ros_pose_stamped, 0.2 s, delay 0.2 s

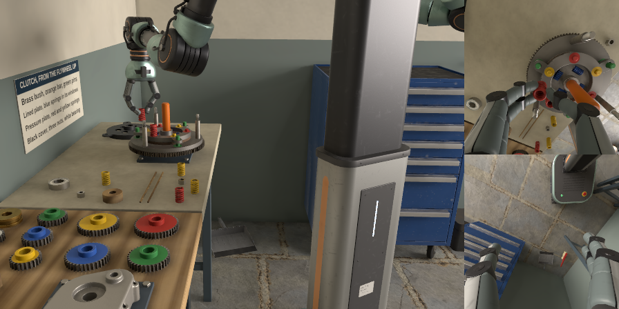R 302 -338 227, 0 0 -100, 0 100 0, 126, tips 0 -75 146, 12 74 147, -12 74 147. L 472 338 152, -1 3 -100, -6 -100 -3, 10, tips 0 14 144, 12 -13 146, -12 -14 146. Base. Camera -804 709 455, 83 -45 -32, -47 -88 1
right_pose: {position: {x: 0.3017, y: -0.3382, z: 0.2272}, orientation: {x: 0.000, y: 1.000, z: -0.001, w: 0.001}}
right_gripper: {position: 0.1261}
right_thumb: {thumb_x: 0.0000, thumb_y: -0.0749, thumb_z: 0.1456}
right_index: {index_x: 0.0115, index_y: 0.0737, index_z: 0.1467}
right_middle: {middle_x: -0.0115, middle_y: 0.0737, middle_z: 0.1467}
left_pose: {position: {x: 0.4719, y: 0.3378, z: 0.1520}, orientation: {x: -0.999, y: 0.028, z: 0.003, w: 0.016}}
left_gripper: {position: 0.0104}
left_thumb: {thumb_x: 0.0000, thumb_y: 0.0137, thumb_z: 0.1439}
left_index: {index_x: 0.0115, index_y: -0.0132, index_z: 0.1456}
left_middle: {middle_x: -0.0115, middle_y: -0.0143, middle_z: 0.1457}
base: {forward: 0.0000, left: 0.0000, turn_left: 0.000}

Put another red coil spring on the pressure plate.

right_pose: {position: {x: 0.3017, y: -0.3391, z: 0.2267}, orientation: {x: 0.000, y: 1.000, z: -0.001, w: 0.001}}
right_index: {index_x: 0.0115, index_y: 0.0736, index_z: 0.1468}
right_middle: {middle_x: -0.0115, middle_y: 0.0736, middle_z: 0.1468}
left_pose: {position: {x: 0.5072, y: 0.2641, z: 0.1460}, orientation: {x: -1.000, y: -0.003, z: 0.001, w: 0.018}}
left_gripper: {position: 0.0000}
left_thumb: {thumb_x: 0.0000, thumb_y: -0.0063, thumb_z: 0.1339}
left_index: {index_x: 0.0115, index_y: 0.0038, index_z: 0.1385}
left_middle: {middle_x: -0.0115, middle_y: 0.0037, middle_z: 0.1387}
